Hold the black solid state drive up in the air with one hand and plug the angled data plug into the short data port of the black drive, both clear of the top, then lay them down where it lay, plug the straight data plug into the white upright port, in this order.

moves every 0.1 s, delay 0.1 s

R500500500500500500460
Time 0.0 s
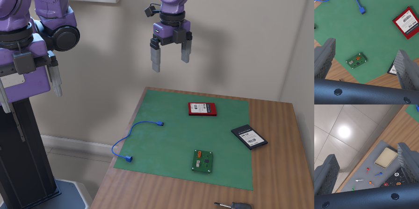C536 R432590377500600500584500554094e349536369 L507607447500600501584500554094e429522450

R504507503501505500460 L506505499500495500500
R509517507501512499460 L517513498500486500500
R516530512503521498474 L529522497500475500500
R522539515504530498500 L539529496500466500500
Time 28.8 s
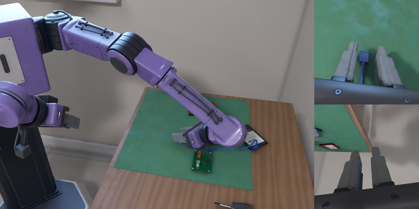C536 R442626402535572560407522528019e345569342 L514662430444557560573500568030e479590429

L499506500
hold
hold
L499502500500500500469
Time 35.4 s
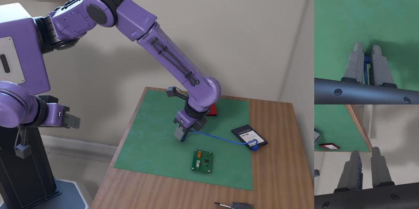C536 R442626402535572560407522528019e345569342 L515662430477595523570500571015e467555430

L499503502492500491500
L499505501
L499505500
L500506500501500501500
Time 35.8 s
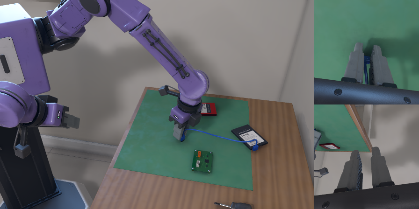C536 R442626402535572560407522528019e345569342 L515662431487598514571500571015e464549431

L500506500504500505500
L500506500508500508500
L500506500510500511500
L500506500512500512506
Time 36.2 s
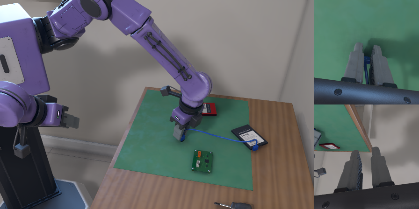C536 R441626402535572560407522528019e345569342 L515662431482597519571500571015e465551431

L500506500512500512500
L499506500511500511500
L499506501508500508500
L499506501
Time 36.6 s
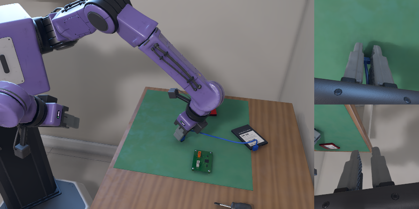C536 R441626402535572560407522528019e345569342 L515662431470590531571499571015e468559428

L499504501
L499503500
hold
hold
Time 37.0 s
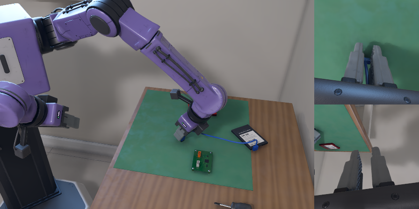C536 R442626402535572560407522528019e345569342 L515662431468589533571499571015e469561428

hold
L499502500
R500495500e500494500 L499498500e501497499
R501487500e500486500 L499489500e501489499
R500477500e499478500 L500479500e501480500
R500470500e499473500 L500470500e500473501
